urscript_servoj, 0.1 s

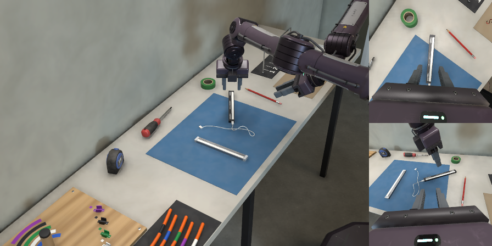R joints 92 27 -106 122 -55 -60 -26, 499 7 141, 79 24 -56, 29 -96 0, 28. L joints 99 5 -116 47 -57 27 -98, 677 25 112, 16 -27 -95, -86 -51 0, 42. Torso joints 677. Camera -34 1266 1038, 48 -63 -61, -82 -58 -4
servoj([1.6013, 0.4782, -1.8476, 2.1326, -0.9555, -1.0529, -0.4601]) # right
rq_move(190) # right
servoj([1.7198, 0.0896, -2.0295, 0.8275, -0.9917, 0.4702, -1.7067]) # left
rq_move(158) # left
set_torso([0.677])

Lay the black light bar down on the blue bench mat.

servoj([1.7241, 0.0894, -2.0299, 0.8257, -0.9970, 0.4774, -1.7084]) # left
